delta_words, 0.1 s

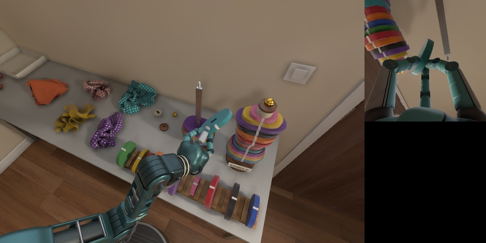R 49 504 313, 43 21 88, -56 -70 44, 9, tips 0 -23 152, 7 4 148, -7 4 152. Base. Camera 1692, -5 82 57, 100 6 0

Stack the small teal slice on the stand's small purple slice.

R left 17 up 29 away 17 tipaway 8 cw 4 tipleft 4 close 9t500516493i494496496m517487487 B500500500
